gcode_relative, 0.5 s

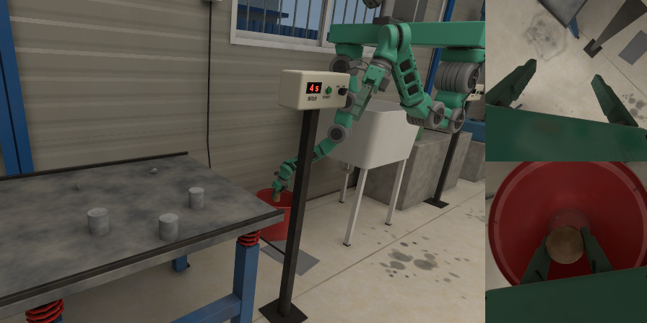R 16 -550 261, -8 -34 -94, -99 10 5, 49. L 531 113 946, 34 -14 -93, -90 -34 -28, 104. Base. Camera 1455 542 1095, -68 -66 -32, -71 70 7

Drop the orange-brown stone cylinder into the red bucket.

T1 G91 G1 X2.6 Y-1.4 Z-57.3 A0.1 B-1.2 C0.2 S39.9
